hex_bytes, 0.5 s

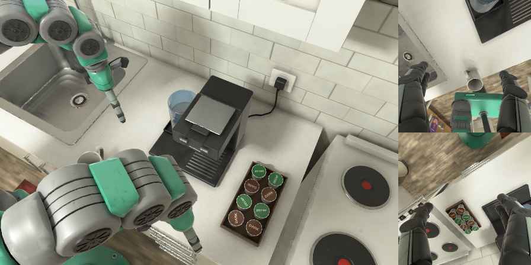R -53 689 184, 3 100 4, -53 -2 85, 120, tips 0 -69 146, 12 68 147, -12 68 147. L -272 692 543, 0 100 0, 51 0 -86, 126, tips 0 75 145, 12 -74 147, -12 -74 147. Camera 943, -1 85 53, 100 2 0

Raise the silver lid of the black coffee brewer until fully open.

668A656C36B04336C65018008637FF80072D7FF80072D7FF800800800800800800000800800800800800800800800800
